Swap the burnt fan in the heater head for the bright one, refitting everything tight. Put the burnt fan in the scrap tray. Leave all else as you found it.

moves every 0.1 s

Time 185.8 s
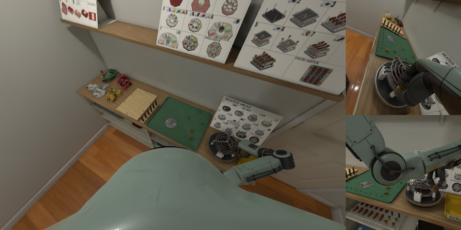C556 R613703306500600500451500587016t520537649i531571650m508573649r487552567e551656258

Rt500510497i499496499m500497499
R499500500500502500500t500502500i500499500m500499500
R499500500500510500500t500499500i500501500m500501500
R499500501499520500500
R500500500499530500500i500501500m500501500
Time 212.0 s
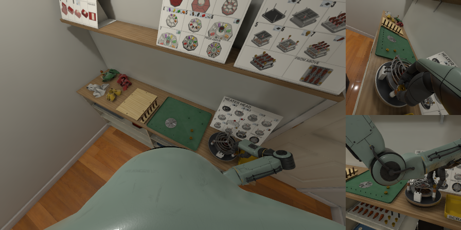C556 R613703306501600501451500587016t519538649i531573649m507573650r487552568e550656258

R499500501499502501500t500502500i500499500m500499500
R499500501499510501500t500499500i500501500m500501500
R499500501500520500500
R499500500500530500500i500501500m500501500
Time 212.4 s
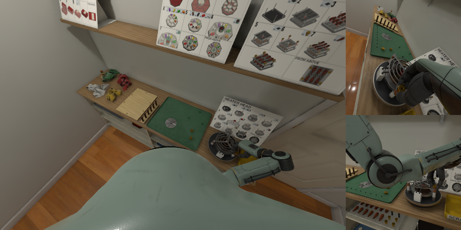C556 R613703306500600500465500594019t519536649i531574650m507574650r487552568e547658256

R499501500500536500500t501500500i500501500m500502500
R499501500500538500500t501498500i500504500m500504500
R498500500500539500500t501495499i500507500m500506500r500498504
R499500500500539499500t501495499i500505500r500499506
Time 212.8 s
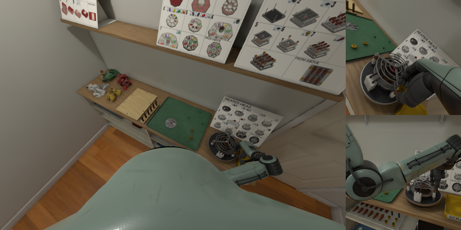C556 R613703306499600500521500598026t520533649i531578650m507578650r487551568e532665252

R499501500500537499500t500497499m501503500r500499506
R499501500500535499500r500499507
R500500500500534500500t500501500
R500500500500533500500r500499505
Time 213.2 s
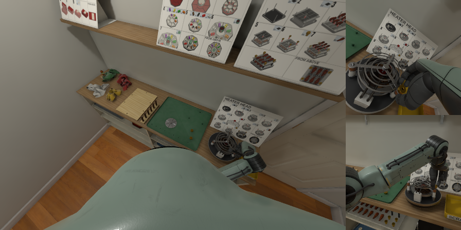C556 R613703306499600501568500573031t520530648i531581650m508581650r487549577e519668250

R500501500499532499500
R500501500499531499500
R499500500499531499500
R499500500499531500500
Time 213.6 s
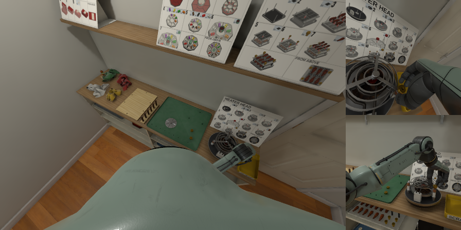C556 R613703306500600500594500533031t520531648i531581650m508581650r487549580e514669250

R500500500500532500500
R501500500500533500500
R500501500499534500500
R500500501499536500500
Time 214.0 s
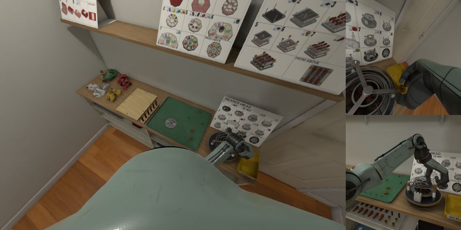C556 R613703306500600501599500484031t520531648i531581650m508581650r487549580e516668255

R500500501499538500500
R500500500499539501500
R500500500499537501500
R500499500499531501500
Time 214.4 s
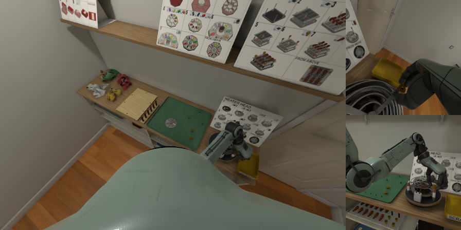C556 R613703306501600501574500433031t520531648i531581650m508581650r487549580e525664265

R500499500499523501500
R500499500499512501500
hold
hold
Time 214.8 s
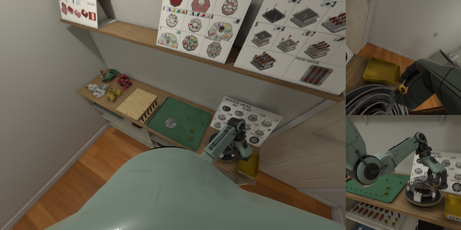C556 R613703306501600500558500418031t520531648i531581650m508581650r487549580e530662270

Rt500501500i500498500m500498500
Rt500504500i500496500m500495500
R500501500i500496500
R500501500500499500500t500504500i500496500m500495500
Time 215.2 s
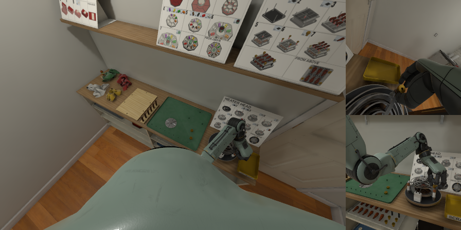C556 R613703306500600500558500418024t520534648i531577650m508577650r487549580e530662270

Rt499503500i500496500m500495500
Rt499503500i500496500m500495500
Rt500498500i500496500m500500499
R500500500500498500500i500495500m500501499
